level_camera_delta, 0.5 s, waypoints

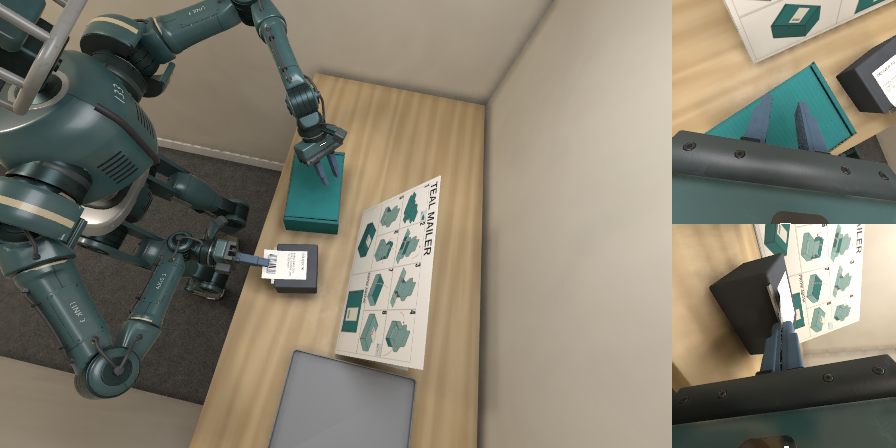R -152 793 233, 98 17 -14, 17 -98 -2, 0. L 16 708 447, 32 87 -38, -76 0 -65, 28. Base. Camera 1655, 4 92 40, 100 -4 0

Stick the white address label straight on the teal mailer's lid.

R490476502500500501501 L500500500 B500500500
